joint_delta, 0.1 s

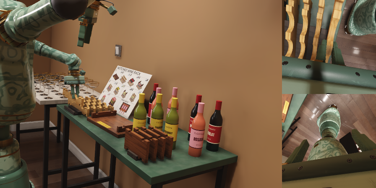R joints 138 71 -98 130 -94 127 -132, 277 -269 451, -9 12 -99, -48 -88 -7, 110. L joints 56 64 -72 101 105 -78 -29, 427 312 104, 3 -27 -96, -99 -10 0, 14. Torso joints 377. Base. Camera -54 -1312 495, 48 85 -20, 88 -48 9

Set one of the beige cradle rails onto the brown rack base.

L516511505517521477515486
